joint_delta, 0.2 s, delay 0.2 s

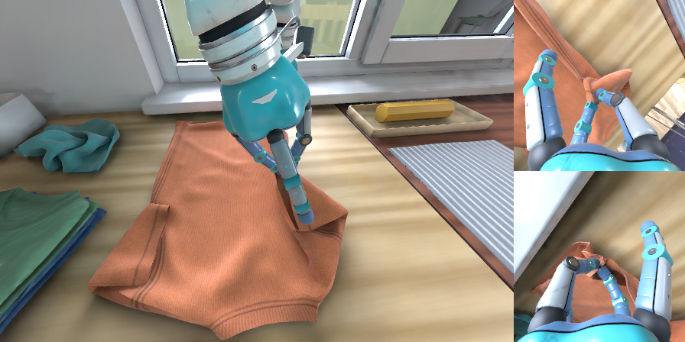R joints 80 30 -82 75 77 -72 -116, 551 -100 63, 16 0 -99, -99 1 -16, 0, tips 0 -8 121, 75 0 122, 0 4 118, -75 0 122. L joints 87 22 -89 107 -104 54 15, 325 -75 92, 0 -37 -93, -1 -93 37, 0, tips 0 2 124, 76 0 121, 0 -5 126, -75 0 122. Torso joints 401. Base. Head -8 45. Camera 158 -11 255, 70 -10 -71, -14 -99 0

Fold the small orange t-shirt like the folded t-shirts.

R501473496481486505512500t500525480i500500500m500470470r499500500 L481535486532479490498500t500467470i501500500m500546449r500500500 B500500500 E499500
